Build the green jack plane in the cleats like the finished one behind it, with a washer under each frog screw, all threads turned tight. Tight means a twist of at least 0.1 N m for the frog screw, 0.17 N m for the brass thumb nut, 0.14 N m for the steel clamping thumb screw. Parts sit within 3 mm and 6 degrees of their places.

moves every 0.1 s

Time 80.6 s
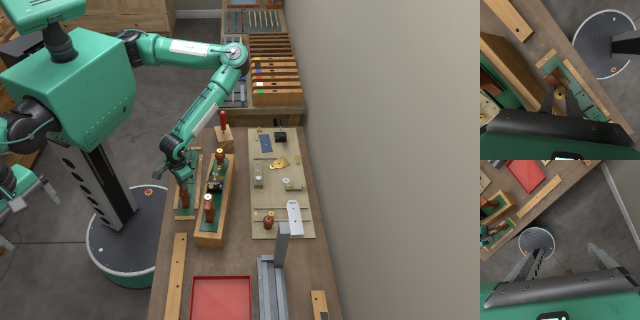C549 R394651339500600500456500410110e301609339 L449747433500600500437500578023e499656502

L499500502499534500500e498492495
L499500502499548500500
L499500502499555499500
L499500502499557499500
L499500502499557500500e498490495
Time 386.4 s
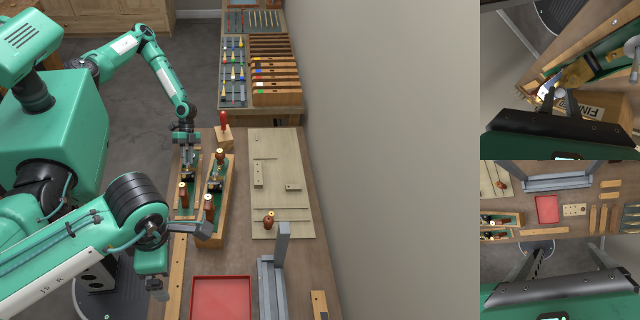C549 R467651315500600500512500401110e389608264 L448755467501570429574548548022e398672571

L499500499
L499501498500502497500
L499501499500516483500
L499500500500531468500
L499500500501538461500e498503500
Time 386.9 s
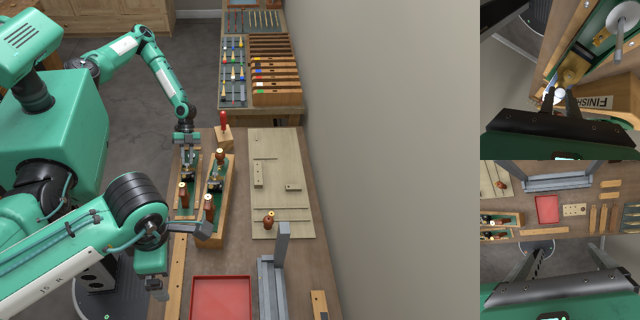C549 R467651315500600500512500401110e389608264 L448755467501570429596520521022e397673571

L499500500501540459500
L499500500501540460500
L499500500500540459500
L499500500500540459500e498503500
L499500500500539460500
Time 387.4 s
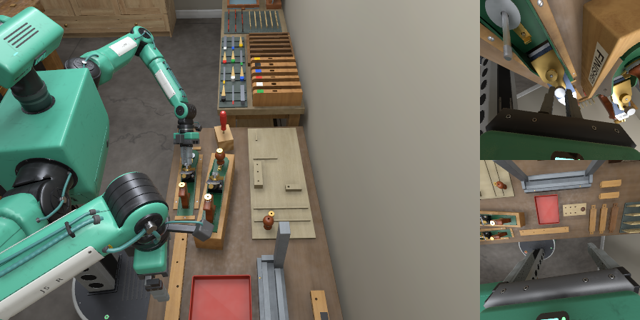C549 R467651315500600500512500401110e389608264 L448755467501570429572451452022e396675571

L499500500501539460500
L500500500501540459500
L500500500500540460500
L500500500500540460500e500502500
L500500500501540459500
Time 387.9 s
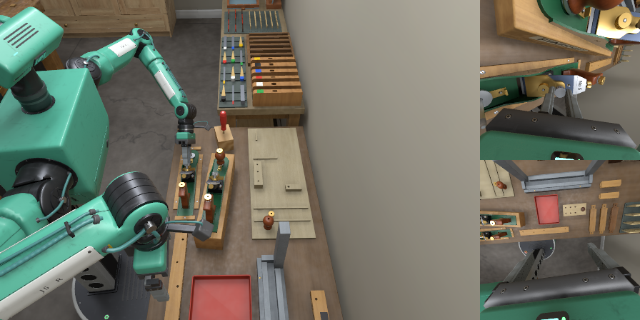C549 R467651315500600500512500401110e389608264 L448755467500571429475431432022e394677571

L500500500500539459500
L500500500500540459500
L500500500501539460500
L500500500501540459500e500501500
L500500500500539459500
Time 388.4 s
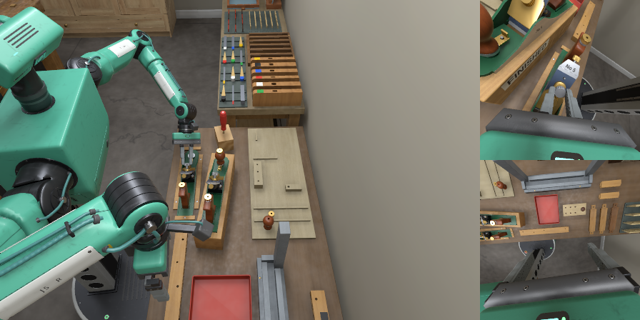C549 R467651315500600500512500401110e389608264 L448756467501571429403482482022e393678571

L500500499500539459500
L500500499501540459500
L500500499501540459500
L500500499500540459500
L500500499500540459500e500501500
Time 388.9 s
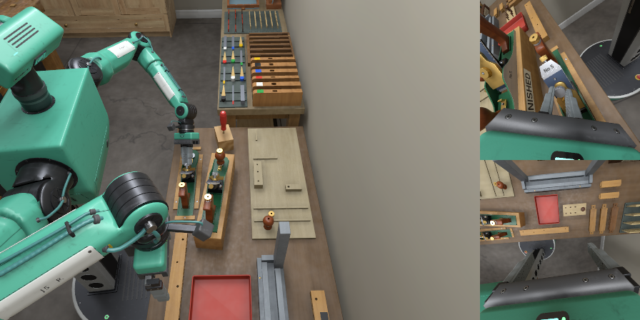C549 R467651315500600500512500401110e390608264 L448756467500571429431551551022e392680571

L500500499500539460500
L500500499500539459500
L500500499500536462500
L499500499500523476500
L499500499500508491500
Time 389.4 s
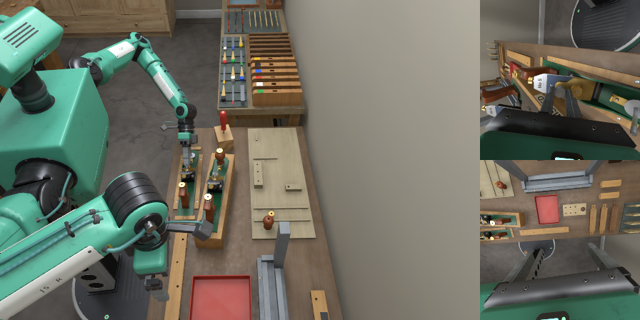C549 R467651315500600500512500401110e390608264 L448756467501571429505571571022e391681571

hold
L499500500500500500500
hold
hold
L499500500500483517510
L499500500500467534508e504498500
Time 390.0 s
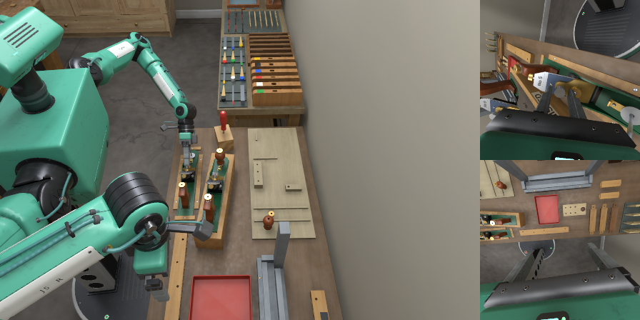C549 R467651315500600500512500401110e390608264 L448756467501571429482570569032e391681571

L499499500499461539500
L499498501500461539500
L498498501500460540500
L499498501499460540500e504495500
L499499501499460540500
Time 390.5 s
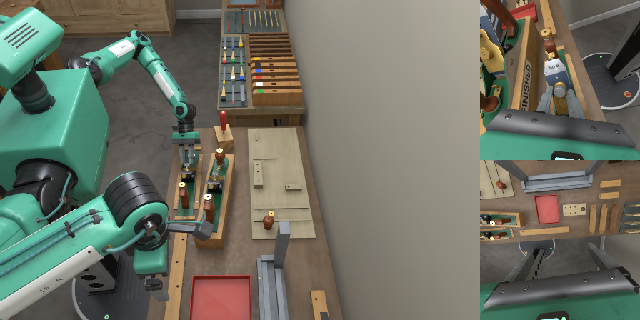C549 R467651315500600500512500401110e389608264 L448755467501570429406525523030e392679571

L500499500500460540500
L499499500500461541500
L499500500499461540500
L499500500499460540500
L498499500500461539500e504495500
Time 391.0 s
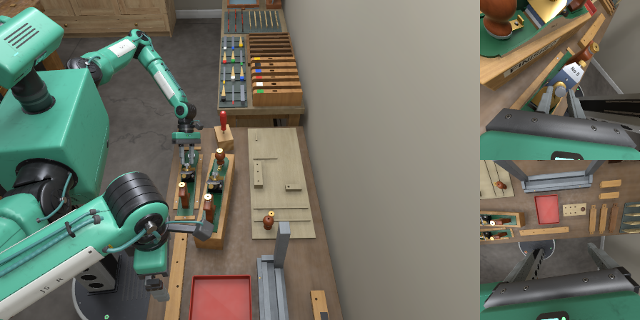C549 R467651315500600500512500401110e389608264 L448755467501570429424454453030e393678571

L498499500500461540500
L499499499499460540500
L500499500499460540500
L499499500500461540500
L499500500500461540500e505496500
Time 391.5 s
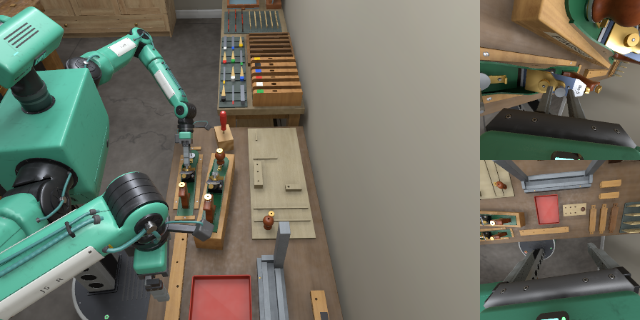C549 R467651315500600500512500401110e389608264 L447755467501571429519431431030e394676571

L499499500500460540500
L499499500500460540500
L499499500499461539500
L499499500499461539500e505496499
L500499500500460540500
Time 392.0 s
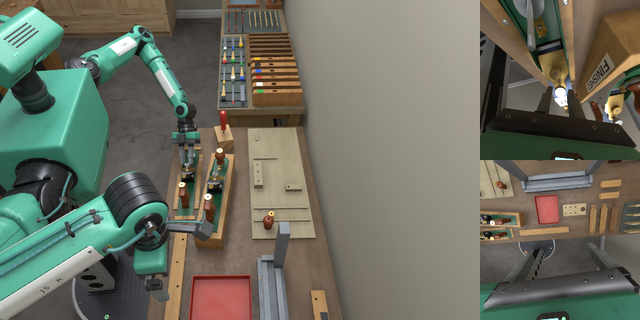C549 R467651315500600500512500401110e389608264 L448755467501571429595477478030e396674571

L500499500500460540500
L499500500499461540500
L499500499499460540500
L499500499500463537500e507495499
L499500499500477523500
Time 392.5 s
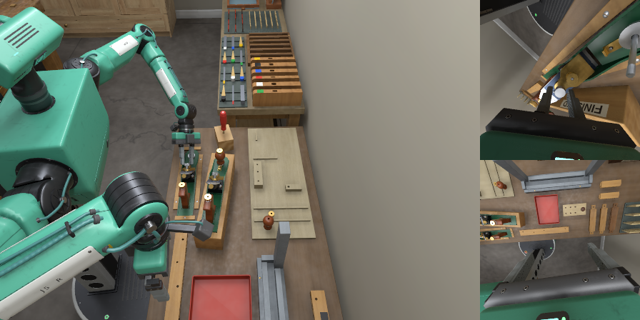C549 R467651315500600500512500401110e389608264 L448755467501571429578544544030e398672571

L499500499500495505487
L498500499500515484500
L499500500500532468500
L499500500501539461500
L499500500501539460500
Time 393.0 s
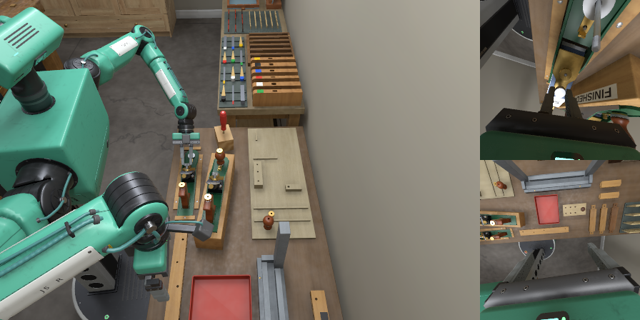C549 R467651315500600500512500401110e389608264 L448755467501571429600503504022e397674571

L499500500500540460500e499502500
L499500500500540460500
L499500500500540459500
L499500500500540459500
L499500500501540459500
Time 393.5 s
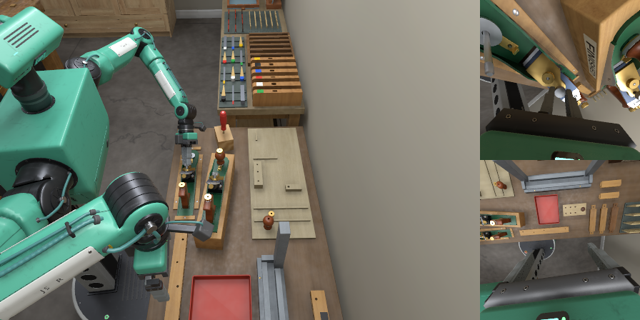C549 R467651315500600500512500401110e390608263 L448756467501571429552439440022e395676571

L499500500501540459500
L499500500500539460500e499502500
L499500500500540460500
L500500500501540459500
L500500500500540459500
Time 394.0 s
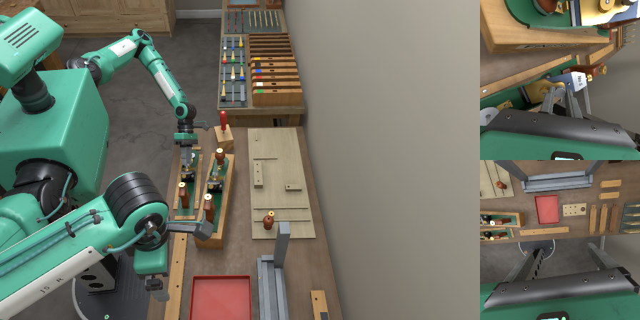C549 R467651315500600500512500401110e389608264 L448756467501571429451439438022e394677571

L500500500500540460500
L500500500501540459500e501500500
L500500500501540459500
L500500500501539460500
L500500500500540459500
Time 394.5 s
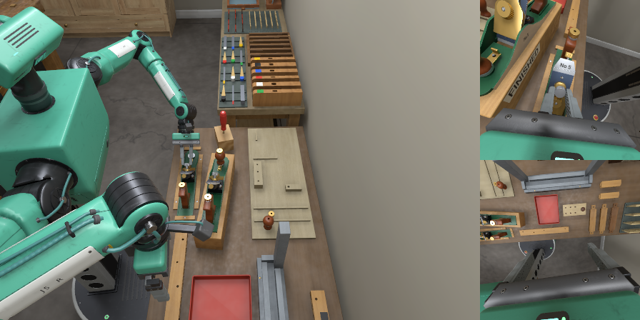C549 R467651315500600500512500401110e390608264 L448756467501571429400501500022e393679571

L500500500500540459500
L499500499500539459500
L499499499500539459500
L499499499501540459500e500501500
L499499499501540459500
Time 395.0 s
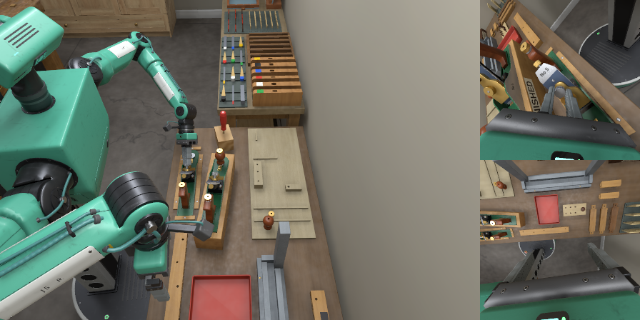C549 R467651315500600500512500401110e389608264 L448756467501571430453562562022e392681571

L499499499500540459500
L499499499500538462500
L499500500500523477500
L499500500500508491500
hold
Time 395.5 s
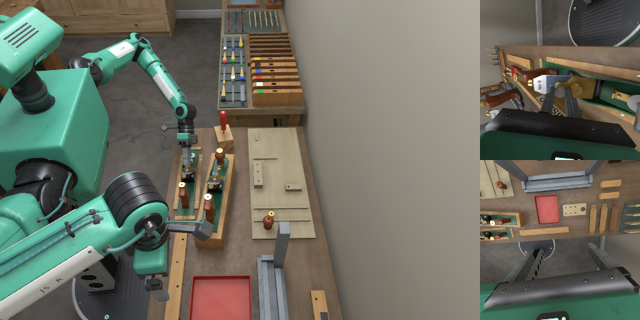C549 R467651315500600500512500401110e389608264 L448756467502571429513570570022e391682571

hold
L499499500500484517510e504497500
L499499500499467534508
L499499501499460540500
L499499502500460541500
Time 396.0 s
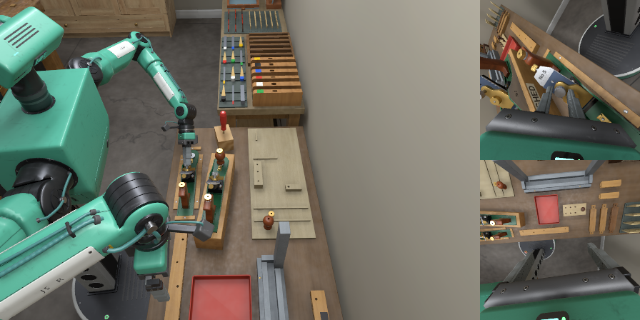C549 R467651315500600500512500401110e389608264 L448756467501570429449561560030e391681571

L499498501500460541500
L499498501500460540500e503495501
L499499501500461539500
L499499500499460540500
L499500500499460540500
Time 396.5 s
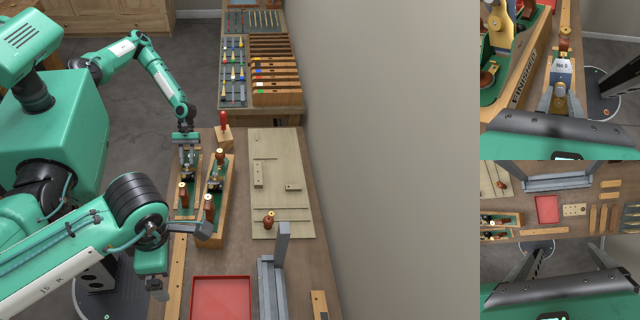C549 R467651315500600500512500401110e389608264 L448755467501570429400498497030e392679571

L499499500500460540500
L499499500500461540500e506496499
L498499499499460541500
L499499500499460540500
L499500500500460541500
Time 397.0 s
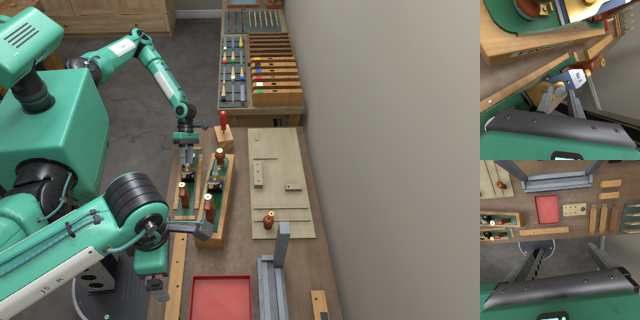C549 R467651315500600500512500401110e389608264 L448755467501571429455437437030e393677571

L499499500500460541500
L499499500499460540500e504495500
L499499500499460540500
L499499500500460540500
L499499500500460540500
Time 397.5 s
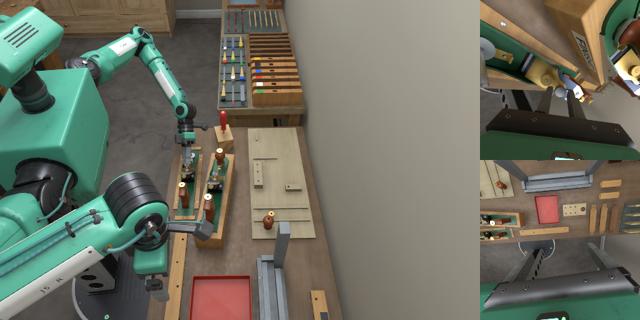C549 R467651315500600500512500401110e390608263 L448755467501571429556441442030e395675571

L499499500500460540500
L499500500499460540500
L499499499499460541500e506495500
L500499500500460540500
L500499500500460540500
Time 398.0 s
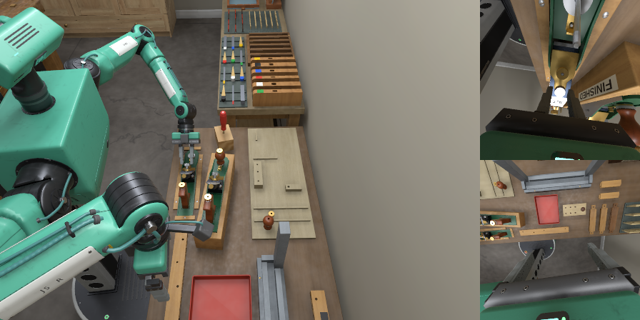C549 R467651315500600500512500401110e389608264 L448755467501571429600505507030e397673571

L499500499499460540500
L499501499500463537500
L499501499500477523500
L499500499500495505487
L499499500500516484500e501499500
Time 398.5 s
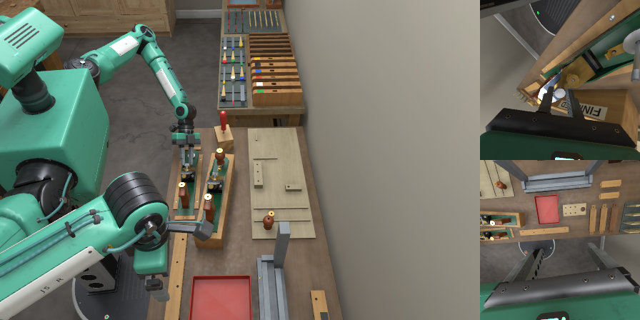C549 R467651315500600500512500401110e389608264 L448756467501571429581541542022e398673571

L499499500500532468500
L499499500500538461500
L499499500500540460500
L499499500501540460500
L499499500500540459500
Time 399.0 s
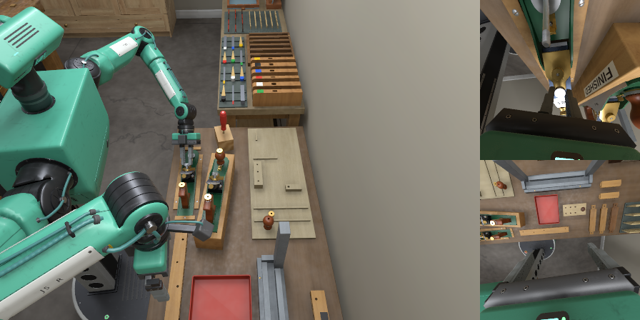C549 R467651315500600500512500401110e389608264 L448756467501571429593473474022e397675571

L499499500500540459500e498502500
L499499500500540459500
L499500500500540459500
L499500500500540459500
L499500500501540459500
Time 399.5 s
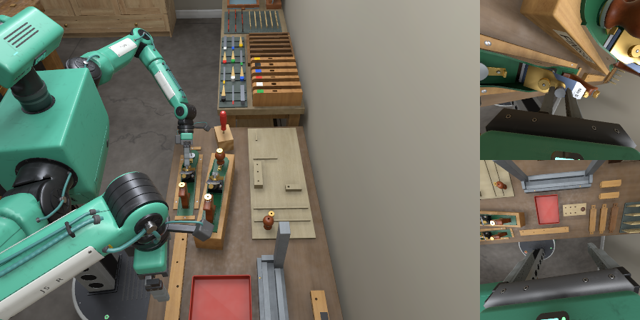C549 R467651315500600500512500401110e390608263 L448756467501571429511429430022e395677571

L499500500501540459500e500501500
L499500500500540460500
L499500500501540460500
L499500500501540459500
L499500500501541459500
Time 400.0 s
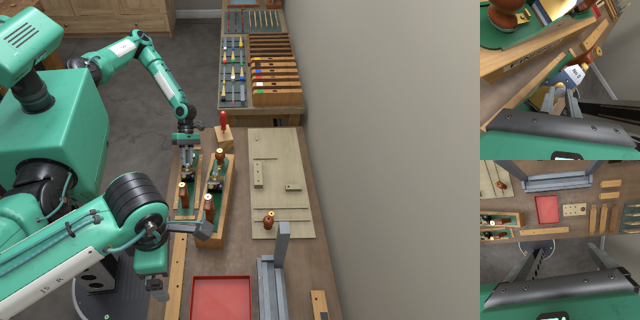C549 R467651315500600500512500401110e389608264 L448756467501571429418460459022e394678571

L499500500501540460500
L499500500500540460500e500501500
L499500500500540459500
L499500500501539459500
L499500500501540459500
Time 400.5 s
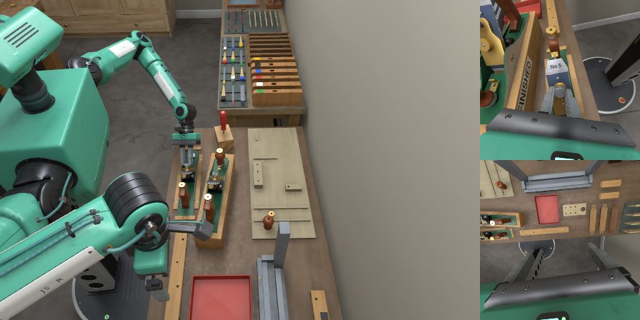C549 R467651315500600500512500401110e390608263 L448756467501571429410532530022e393680571

L499499500500540459500
L499499500500540460500
L499499500501540460500e501501500
L499499500500540459500
L499499500500538462500
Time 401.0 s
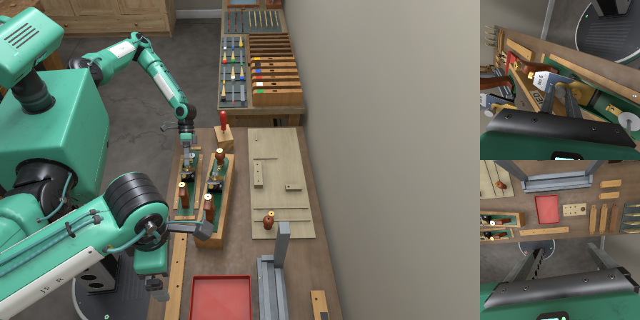C549 R467651315500600500512500401110e389608264 L448756467501571429494571570022e392681571

L499499500500523476500
L499499500500508491500
hold
hold
L499499500500483517510
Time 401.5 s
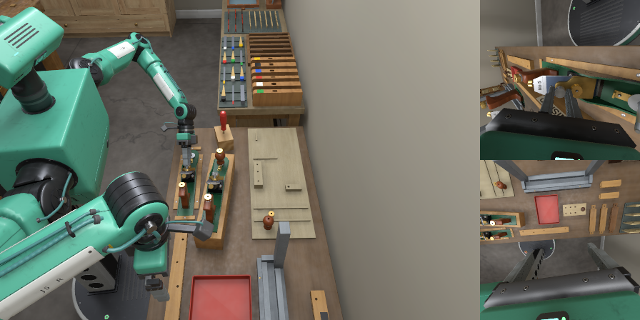C549 R467651315500600500512500401110e389608264 L448756467501571429510570570022e391682571

L499499500500467534508
L499499501499461540500e504496500
L499499501499460540500
L500498501500460540500
L499498501500460541500
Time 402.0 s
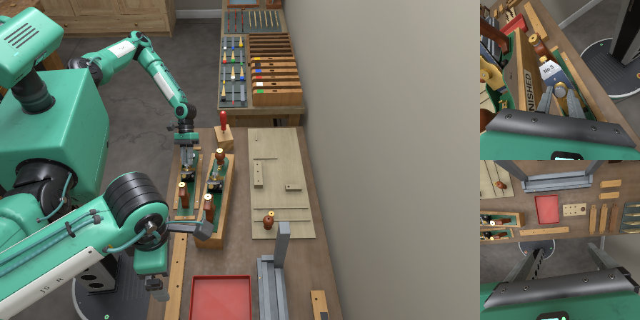C549 R467651315500600500512500401110e389608264 L448755467501571429418542540030e392680571

L499499501500460540500
L499500500500460540500e504496500
L499500500499460540500
L499499500499460540500
L499499500500461540500
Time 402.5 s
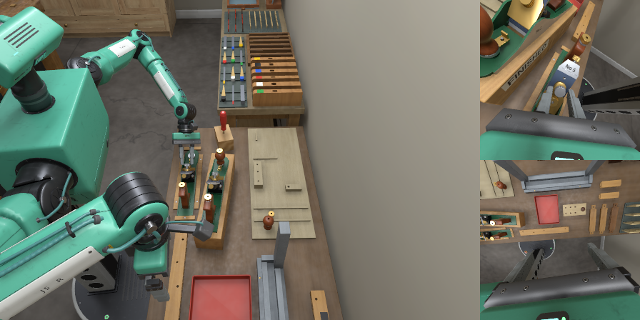C549 R467651315500600500512500401110e389608264 L448755467501571429410470469030e393678571

L499499500500461540500
L499500500499459541500e504496500
L499499500499460540500
L499499500500460540500
L498499500500460541500
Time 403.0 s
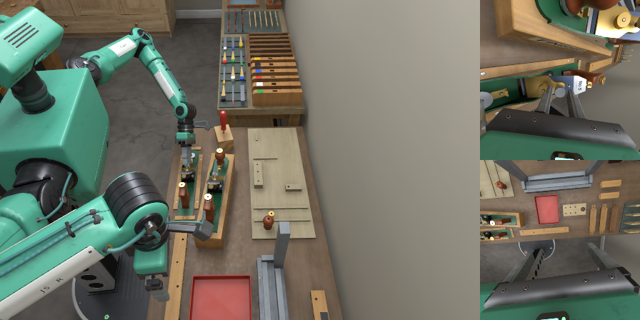C549 R467651315500600500512500401110e390608263 L448756467501571430495430429030e394677571

L498499500499460541500
L499499500499460540500e505495500
L500499500500460540500
L500499500500460540500
L499499500499460540500
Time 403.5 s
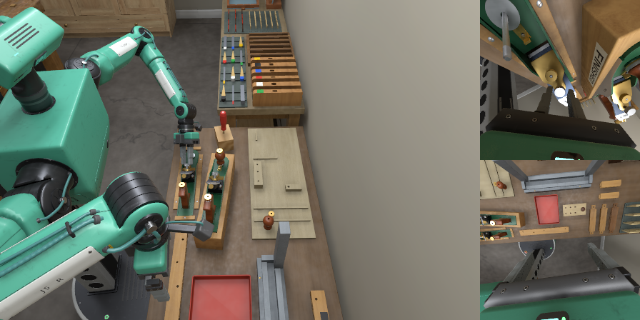C549 R467651315500600500512500401110e389608264 L448755467501571429585462463030e396675571

L499500500499460540500
L499500500500460540500
L499499499500459541500e506495499
L499499499499460540500
L500500499499463538500
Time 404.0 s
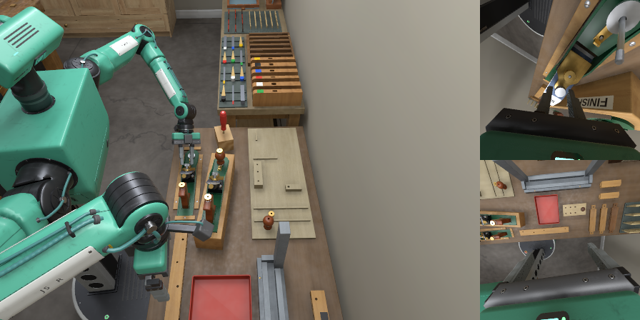C549 R467651315500600500512500401110e389608264 L448755467501570429588533534030e397673571

L499501499500477524500
hold
L499500500500498501500
hold
hold
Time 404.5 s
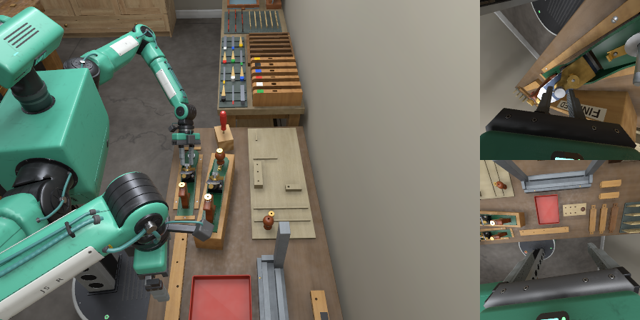C549 R467651315500600500512500401110e389608264 L448756467501570429576545546030e398673571

L499499500500517483470
L499499500501534466500e500501500
L499499500501539460500
L499499500500539460500
L499499500500540460500
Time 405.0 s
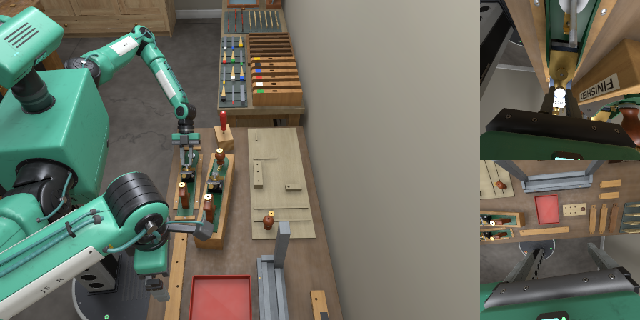C549 R467651315500600500512500401110e389608264 L448756467501571429599488489021e397674571

L499499500500538461500
L499499500500529470500
L499499500500519481500
L499499500500514486500
L499499500500513486500e501499500
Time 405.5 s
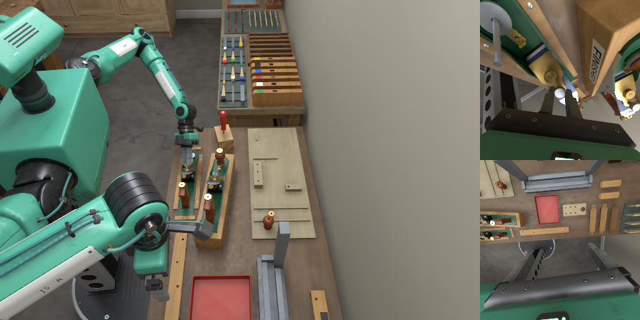C549 R467651315500600500512500401110e389608264 L448756467501571429570449450021e396676571

L499499500500513486500
L499499500500515485500
L499499500500524476500
L499500500500533466500
L499500500500539461500
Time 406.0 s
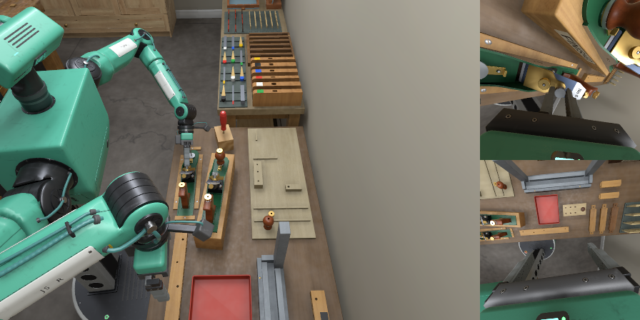C549 R467651315500600500512500401110e389608264 L448756467501571429514430430021e395677571

L499500500501540460500e500502500
L499500500500540459500
L499500500500539460500
L499500500501540459500
L499500500501540460500
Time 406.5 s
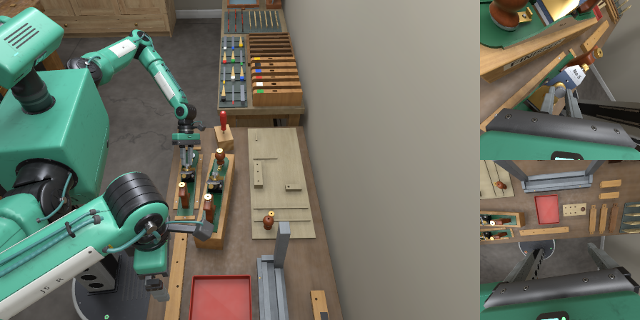C549 R467651315500600500512500401110e389608264 L448756467501571429420458457021e394679571

L499500500501539460500e501501499
L499500500500538461500
L499500500500529470500
L499500500500519480500
L499500500501514485500
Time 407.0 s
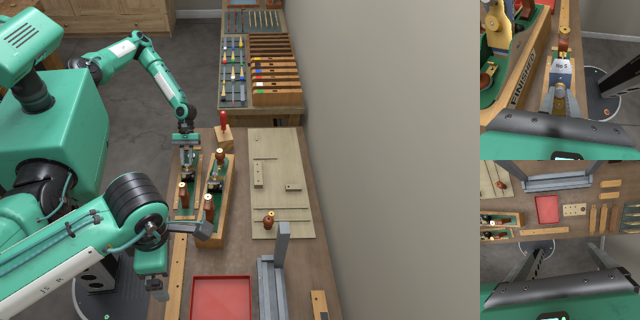C549 R467651315500600500512500401110e389608264 L448756467501570429401509508021e393679571

L499500500501513487500
L499500500500513487500
L499500500500514485500
L500500500500524476500
L500500500500534465500
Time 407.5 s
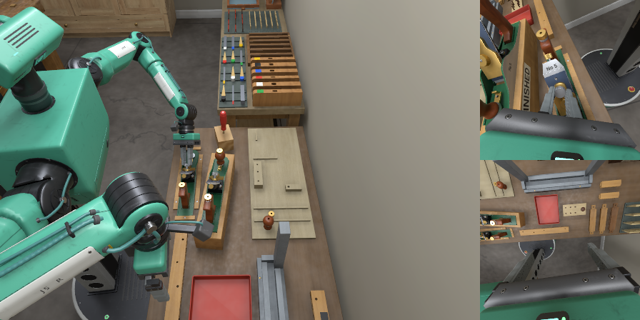C549 R467651315500600500512500401110e389608264 L448756466500570429419542541021e392680571

L500500500500538461500e500501500
L500500500500539460500
L500499500500539459500
L500499500500537462500
L500499500500523476500
